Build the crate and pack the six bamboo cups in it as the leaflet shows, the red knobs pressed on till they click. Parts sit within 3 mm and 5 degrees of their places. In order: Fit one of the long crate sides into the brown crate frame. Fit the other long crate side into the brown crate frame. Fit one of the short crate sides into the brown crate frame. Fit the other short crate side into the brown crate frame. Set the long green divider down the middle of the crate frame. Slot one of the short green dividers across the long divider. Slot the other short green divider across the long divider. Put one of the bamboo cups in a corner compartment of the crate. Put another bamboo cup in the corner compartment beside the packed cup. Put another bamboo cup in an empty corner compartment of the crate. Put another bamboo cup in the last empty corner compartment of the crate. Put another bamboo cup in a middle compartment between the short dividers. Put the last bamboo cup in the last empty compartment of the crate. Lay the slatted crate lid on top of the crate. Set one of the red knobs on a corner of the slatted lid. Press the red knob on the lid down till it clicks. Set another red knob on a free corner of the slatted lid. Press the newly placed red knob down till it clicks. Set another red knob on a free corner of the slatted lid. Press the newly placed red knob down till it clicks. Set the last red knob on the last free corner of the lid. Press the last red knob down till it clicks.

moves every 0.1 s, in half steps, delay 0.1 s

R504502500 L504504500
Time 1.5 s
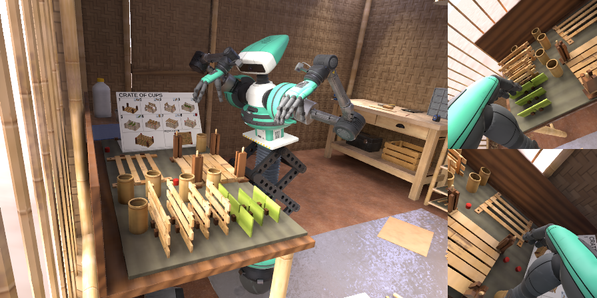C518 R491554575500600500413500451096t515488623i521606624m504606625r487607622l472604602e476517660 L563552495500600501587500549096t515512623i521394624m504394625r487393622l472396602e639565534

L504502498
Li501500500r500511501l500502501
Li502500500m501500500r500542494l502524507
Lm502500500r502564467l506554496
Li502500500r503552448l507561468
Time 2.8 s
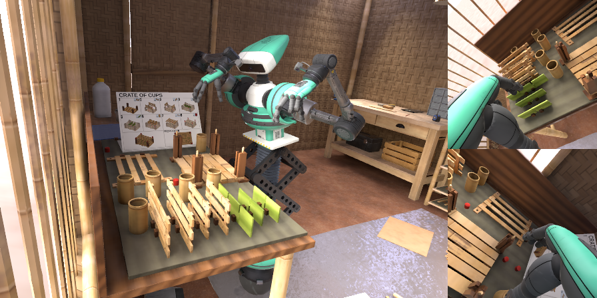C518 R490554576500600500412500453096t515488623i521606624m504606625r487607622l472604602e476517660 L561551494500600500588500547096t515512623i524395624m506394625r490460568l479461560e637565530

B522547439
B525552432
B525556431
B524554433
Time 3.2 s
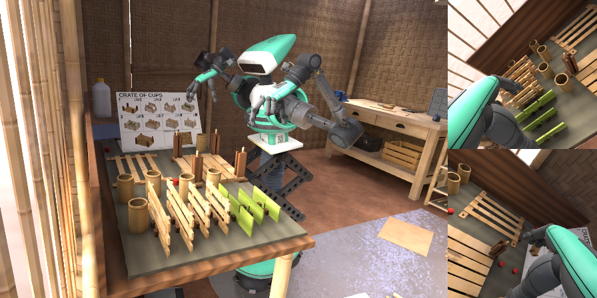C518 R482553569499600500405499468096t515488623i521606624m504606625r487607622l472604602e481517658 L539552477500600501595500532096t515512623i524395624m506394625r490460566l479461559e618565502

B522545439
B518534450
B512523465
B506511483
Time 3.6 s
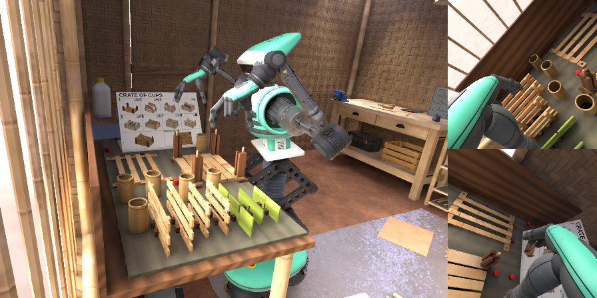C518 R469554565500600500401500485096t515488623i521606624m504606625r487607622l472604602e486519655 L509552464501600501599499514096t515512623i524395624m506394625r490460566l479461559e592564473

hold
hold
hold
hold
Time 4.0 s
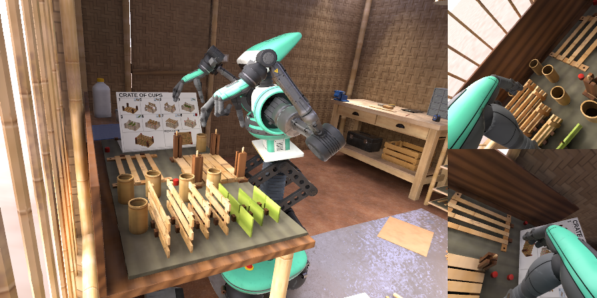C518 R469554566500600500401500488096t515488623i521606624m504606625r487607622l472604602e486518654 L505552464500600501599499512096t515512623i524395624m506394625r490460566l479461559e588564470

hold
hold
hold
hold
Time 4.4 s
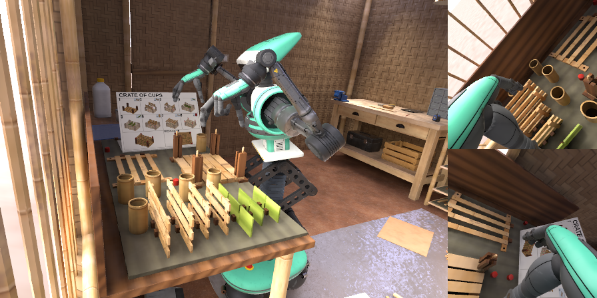C518 R469554566500600500401500488096t515488623i521606624m504606625r487607622l472604602e486518654 L505552464501600501599499512096t515512623i524395624m506394625r490460566l479461559e587564470

hold
hold
R499500516500502500500 L491512488500498500500t500496501i500507501m500504500
R498498540500506500500 L478522473500494500500t500490501i500513501m500510500
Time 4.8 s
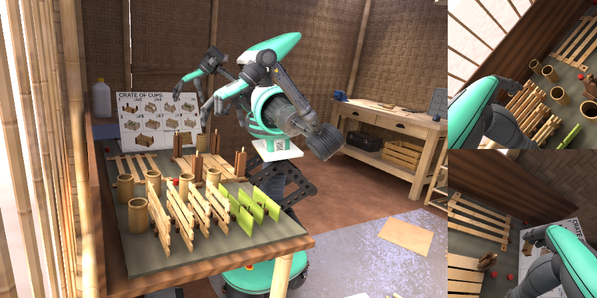C518 R469554566500600500401500488096t515488623i521606624m504606625r487607622l472604602e486518654 L505552464500600501599499512096t515512623i524395624m506394625r490460566l479461559e587564470

R498494572500510500500 L457538450500490500500t500489501i500514501m500512500
R495490598500514500500 L438552431498486502500t500487500i500511500m500512500e478496493
R494488618500516500500 L427564418498484502500t500488500i500511500m500512500e469494490
R495488628500518500500e538510606 L423568412498482502500t500487500i500511500m500512500e461492488
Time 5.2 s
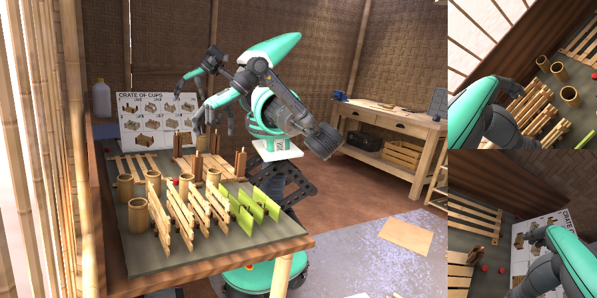C518 R468552579500600500400500495096t515488623i521606624m504606625r487607622l472604602e488519666 L497559454500600501598500518077t515500624i524410626m506406625r490460566l479461559e585563469

R495488632502520500500e556502609 L421572408498482502500t500486500i500511500m500512500
R495486634502520498500e564506605 L421568408498482504500t500488500i500512500m500512500
R495486632500518498500e561524597 L421572408498482502500t500490500i500512500m500512500
R495486634500518500500e561536587 L425572412496482502500t500491500i500506500m500512500
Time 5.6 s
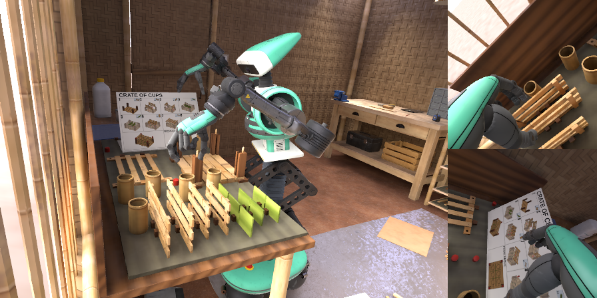C518 R467549606499600500400499509096t515488623i521606624m504606625r487607622l472604602e498521688 L480573436500600501595500530046t515484624i524424626m506421625r490460566l479461559e577560467

R493488635502520500500e562540579 L438578431496486502500t500491500i500506500m500505500
R493488635502520498500e566542570 L457576450498490502500t500497500m500505500
R495486632502518498500 L477562473498494502500t500497500
R495486634502518500500 L491542488t500495499i499504499m500505499
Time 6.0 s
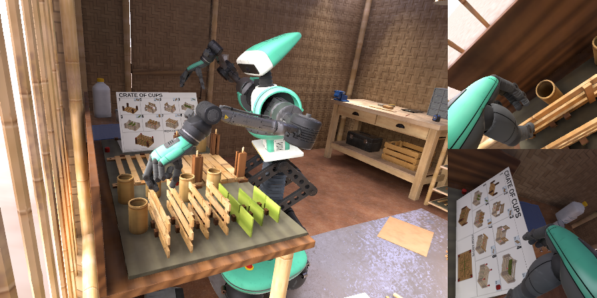C518 R465546634500600499402500522096t515488623i521606624m504606625r487607622l472604602e512530706 L468588421499600500592500540027t515474624i524433626m506431625r490460566l479461559e566555465

R495486634502520500500 L498520498t500499500i500500499m501501500
R495488634502520500500 Lt500499500i500499500
R493488631502518500500 L500504500m500499500
R493490625500518500500
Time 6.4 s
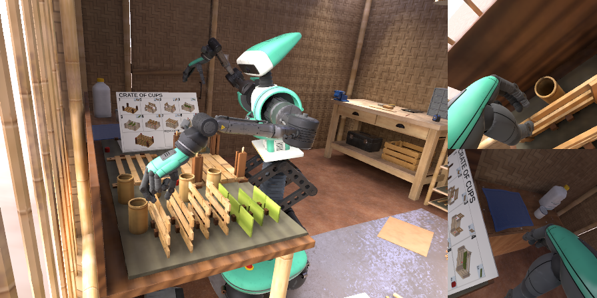C518 R464543662500600500406500535096t515488623i521606624m504606625r487607622l472604602e525541716 L467593419499600499591502541023t515472624i524434625m507434625r490460566l479461559e565555465

R494494608500516500500
R497502586502512500500
R499512552502508500500
R499520524
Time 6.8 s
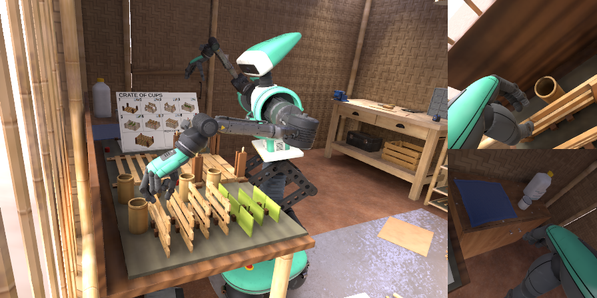C518 R463541685500600499411500545096t515488623i521606624m504606625r487607622l472604602e533548719 L467594419499600499591502541024t515472624i524433626m506434625r490460566l479461559e565555465

R498516506
hold
R500504500
hold
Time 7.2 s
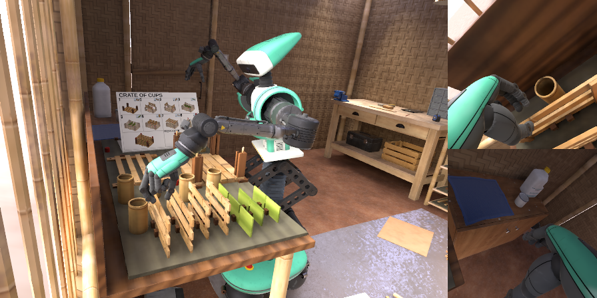C518 R463544688500600500412500547096t515488623i521606624m504606625r487607622l472604602e535550720 L467594419499600499591502541024t515472624i524433626m506434625r490460566l479461559e565555465

hold
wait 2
L500504500
hold
hold
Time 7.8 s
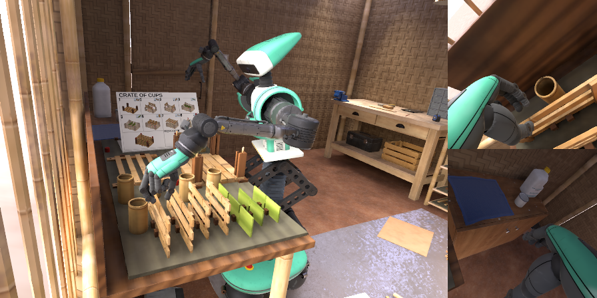C518 R463544688500600500412500547096t515488623i521606624m504606625r487607622l472604602e536550720 L467594419499600499591502541024t515472624i524433626m506434625r490460566l479461559e565555465

hold
L502512500
L502522500
L502532500500498500500
L502536500
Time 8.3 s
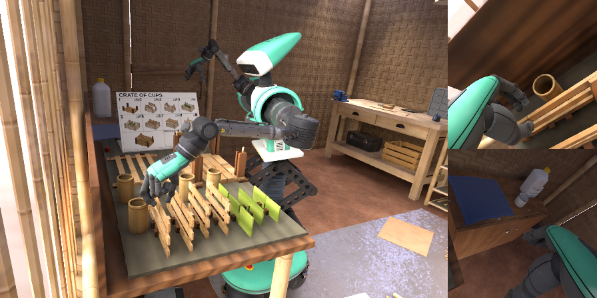C518 R463544688500600500412500547096t515488623i521606624m504606625r487607622l472604602e536550720 L467596419499600499591502541024t515472624i524433626m506434625r490460566l479461559e566556465

R500504500 L502534500
L500524502
L500514502
hold
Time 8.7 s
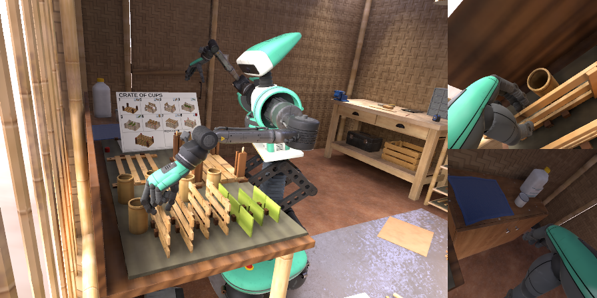C518 R463544688500600500412500547096t515488623i521606624m504606625r487607622l472604602e536550720 L467602419499600499591502542024t515472624i524433626m506434625r490460566l479461559e566556465

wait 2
Lt500492500i498504500m498504500
Li498508498m498504501
Lt500491500i498508498m498504501
Lt502490499i499508498m499504501
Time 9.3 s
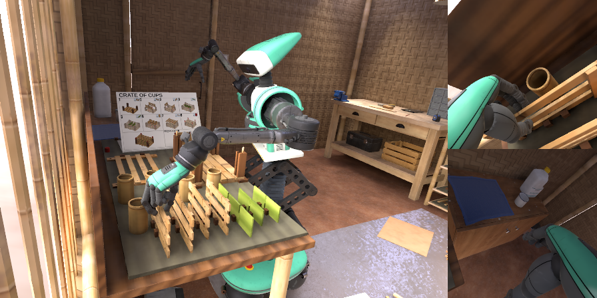C518 R463544688500600500412500547096t515488623i521606624m504606625r487607622l472604602e536550720 L467603419499600499591502542015t515467624i522437625m504437625r490460566l479461559e566556465

Li499508497m500504500
Li499508497m500505500
Lt501492498i500508497m500505499
Lt501488496m500504499
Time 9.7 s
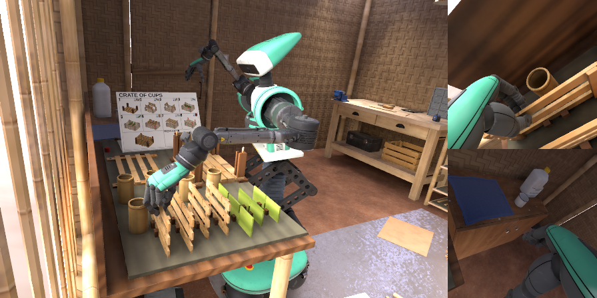C518 R463544688500600500412500547096t515488623i521606624m504606625r487607622l472604602e536550720 L467603419499600499591502542003t516461624i521444623m504441626r490460566l479461559e566556465

Lt501486495m500504499
Lt500485495m501506498
Lt500484494i499507497
Lt500483493m501507497
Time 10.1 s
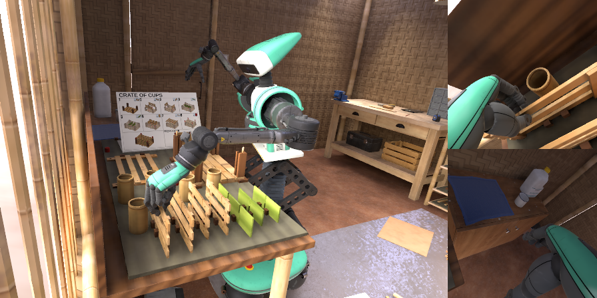C518 R463544688500600500412500547096t515488623i521606624m504606625r487607622l472604602e536550720 L467602419499600499591502542001t516460624i522444623m504443626r490460566l479461559e566556465

L500500500
L500492500
L500484500
L500476500
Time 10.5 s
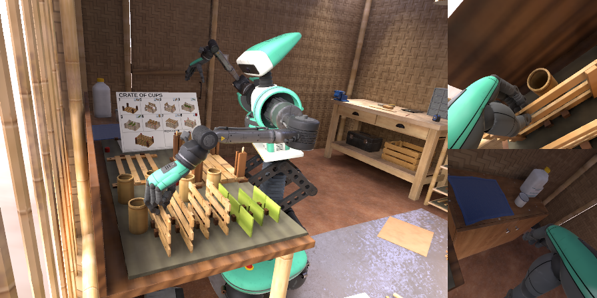C518 R463544688500600500412500547096t515488623i521606624m504606625r487607622l472604602e536550720 L467601419499600499591502542001t516459624i522443623m504443626r490460566l479461559e566556465

L500468500
L500448502500502500500
L500424508500506500500
L501398526500520500500
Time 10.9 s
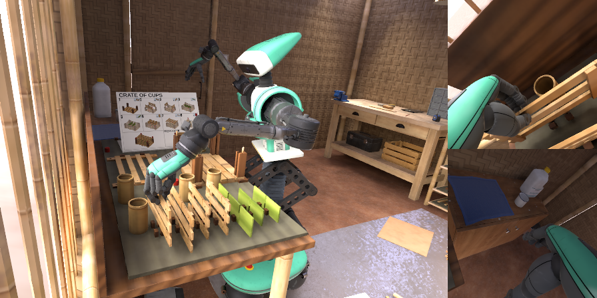C518 R463544688500600500412500547096t515488623i521606624m504606625r487607622l472604602e536550720 L467592420498600499591502541001t516459624i522443624m504443626r490460566l479461559e566556465

L502386544500534500500
L502392566498552500500
L501410584498564500500
R500502500 L501434594498572500500
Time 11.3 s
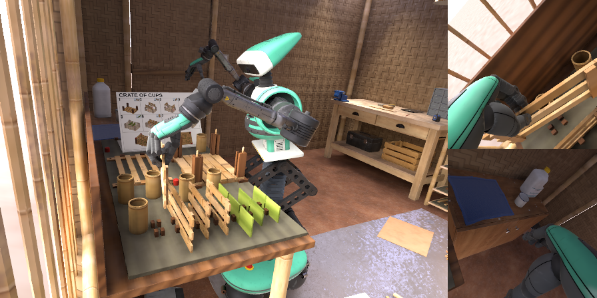C518 R463544688500600500412500547096t515488623i521606624m504606625r487607622l472604602e536550720 L467570430498600498599502513001t516459624i522443624m504443626r490460566l479461559e564553465

L501452596498576498500
L501466596498576500500
L501478596500576500500
L501486598500576500500
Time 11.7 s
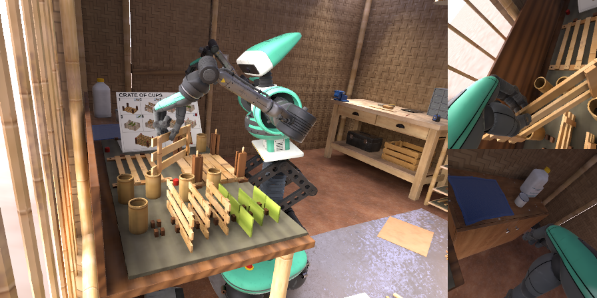C518 R463544688500600500412500547096t515488623i521606624m504606625r487607622l472604602e536550720 L467560450497600498592502461001t516459624i522443624m504443626r490460566l479461559e561549465

L501492598498576500500
L501498598500576500500
L501500598500578500500
L501502598500578502500
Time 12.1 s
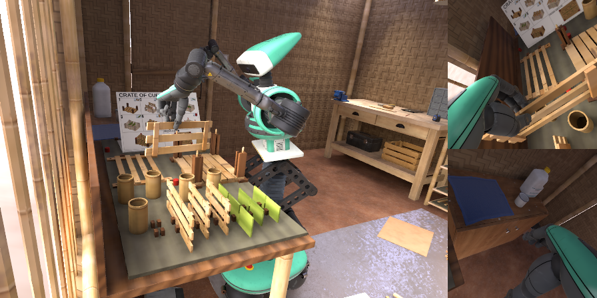C518 R463544688500600500412500547096t515488623i521606624m504606625r487607622l472604602e536550720 L468558470495600499559502419001t516459624i522443624m504443626r490460566l479461559e556545466

L501502598500576502500
L501504598502576502500
L501504598502576500500
L501502596502576500500
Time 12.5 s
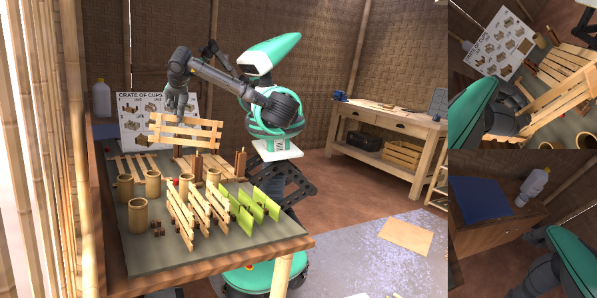C518 R463544688500600500412500547096t515488623i521606624m504606625r487607622l472604602e536550720 L468557490493600502507502400001t516459624i522443624m504443626r490460566l479461559e548541468

L501502596500576502500
L501502596502576502500
L501502596502574502500
L501500596502574502500
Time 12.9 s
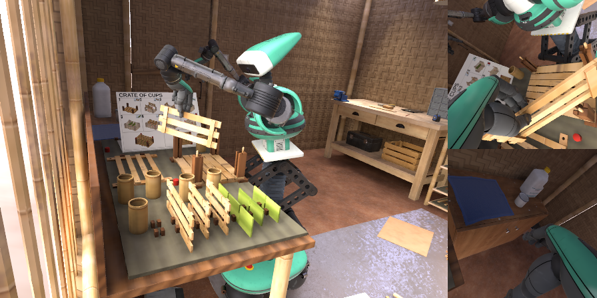C518 R463544688500600500412500547096t515488623i521606624m504606625r487607622l472604602e536550720 L468557510494600506454502411001t516459624i522443624m504443626r490460566l479461559e536535473

L501502594502574502500
L501506588502570500500
L500510578502560500500
L501518552502540500500
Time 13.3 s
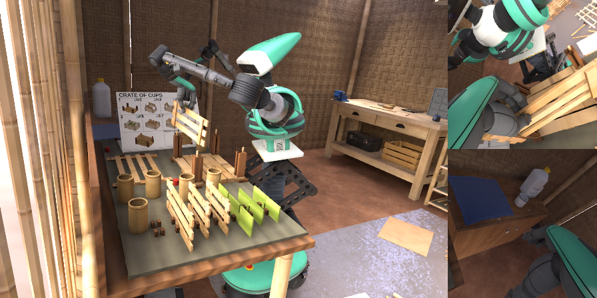C518 R463544688500600500412500547096t515488623i521606624m504606625r487607622l472604602e536550720 L469558530497599510416503446001t516459624i522443624m504443626r490460566l479461559e522530482

L501522524502520500500
L502518506
hold
hold
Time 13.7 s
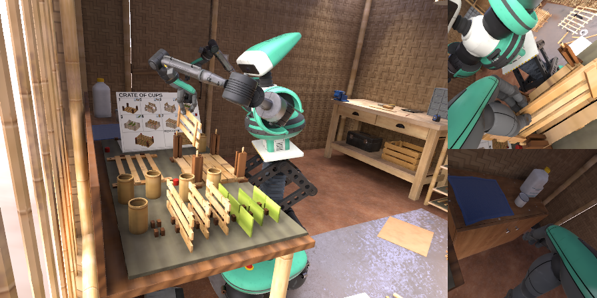C518 R463544688500600500412500547096t515488623i521606624m504606625r487607622l472604602e536550720 L469561535498599511409503459001t516459624i522443624m504443626r490460566l479461559e517530486

hold
L496520504498504496500e495490510
L494538508496508494500e489488517
L496546508498506494500e491496511
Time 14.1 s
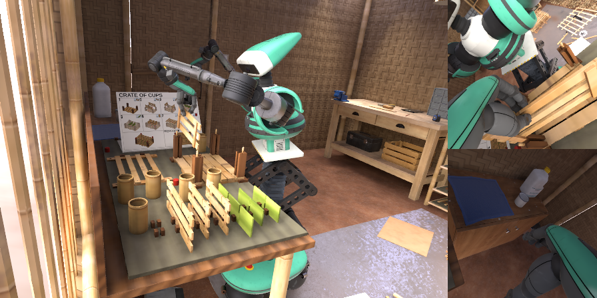C518 R463544688500600500412500547096t515488623i521606624m504606625r487607622l472604602e536550720 L468564535500599510408504460001t516459624i522443624m504443626r490460566l479461559e517530487

L498542504
L502534498
L502526496498500500500
L500522502494500498500
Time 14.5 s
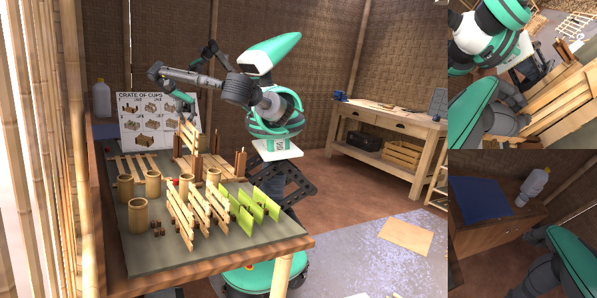C518 R463544688500600500412500547096t515488623i521606624m504606625r487607622l472604602e536550720 L468571536502600510408506462001t516459624i522443624m504443626r490460566l479461559e515530488

L498522506490500497500
L496526508488500495500
L497528510490500495500
L496536508494500496500
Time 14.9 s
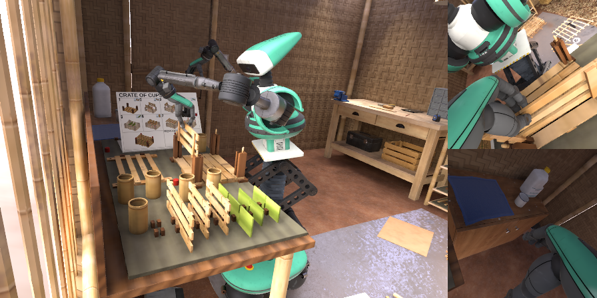C518 R463544688500600500412500547096t515488623i521606624m504606625r487607622l472604602e536550720 L468576537505600503408506461001t516459624i522443624m504443626r490460566l479461559e513531489

L496544506496500498500
L498554504
L500560502
L500558500
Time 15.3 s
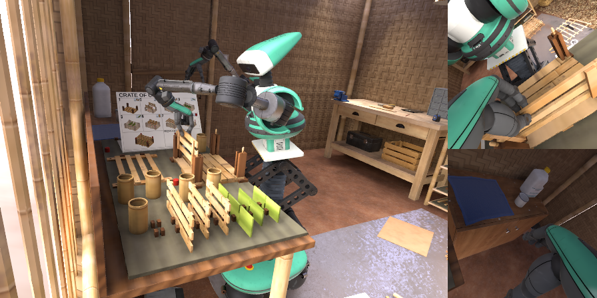C518 R463544688500600500412500547096t515488623i521606624m504606625r487607622l472604602e536550720 L467586538507600500408506461001t516459624i522443624m504443626r490460566l479461559e511533491

L500550500
L502538500e498500500
L502526500e500492502
L500518500e500494502
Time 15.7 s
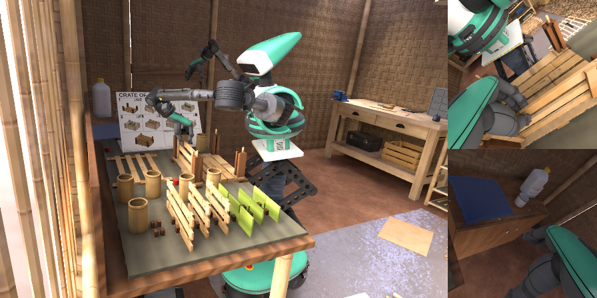C518 R463544688500600500412500547096t515488623i521606624m504606625r487607622l472604602e536550720 L468595538507600500408506461001t516459624i522443624m504443626r490460566l479461559e510536491

L500514500e500498500
L500510500e498500500
Le502496500
hold
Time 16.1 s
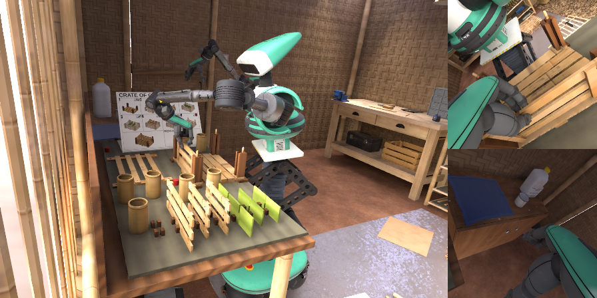C518 R463544688500600500412500547096t515488623i521606624m504606625r487607622l472604602e536550720 L467597538507600500408506461001t516459624i522443624m504443626r490460566l479461559e509536491

hold
Lt498498499i499506497m500502499
Lt499499500i500502499m500501500
Lt501500500i500499500m500499500
L500500500t500500499i500498501m500498500
Lt500501499i500498500
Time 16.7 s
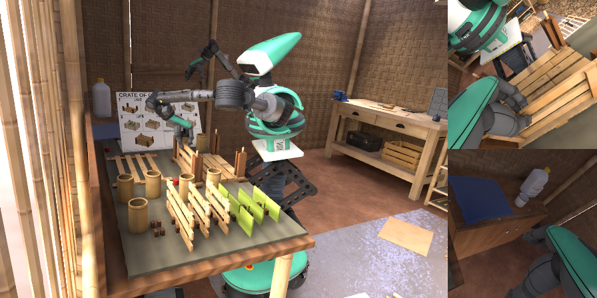C518 R463544688500600500412500547096t515488623i521606624m504606625r487607622l472604602e536550720 L468597538506600500408506461003t516461625i522442623m504443627r490460566l479461559e509536491

L500498500t500502500i500498500m500497500
L500488500t500507500i500494500m500494499
L500472500t499510500i501490501m501492499
L500454500t499509500i501492501
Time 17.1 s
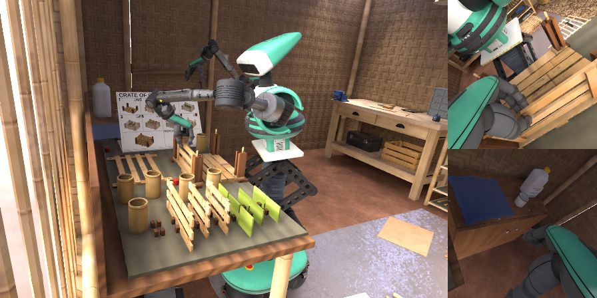C518 R463544688500600500412500547096t515488623i521606624m504606625r487607622l472604602e536550720 L467596538506600500408506461009t516463624i522439624m504439626r490460566l479461559e510535491

L500444500i501496501m502497500
L502452500i501501501
L502468500i501503501
L500486500
